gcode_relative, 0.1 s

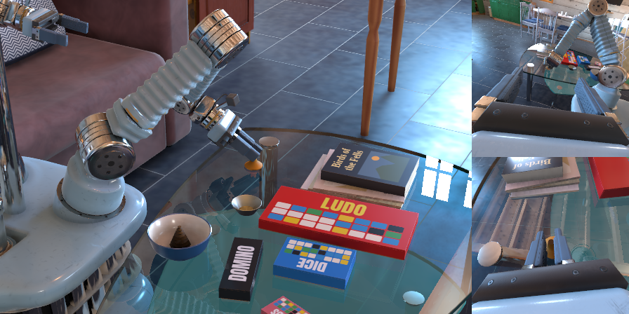R 403 -407 40, 15 -78 -61, -98 -19 0, 18. L 368 95 288, 11 -98 -16, -99 -11 1, 94. Camera -1182 -1134 984, 79 39 -48, 44 -90 0

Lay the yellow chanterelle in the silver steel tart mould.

T1 G91 G1 X1.0 Y-0.3 Z0.5 A0.2 B0.1 C0.0 S14.7
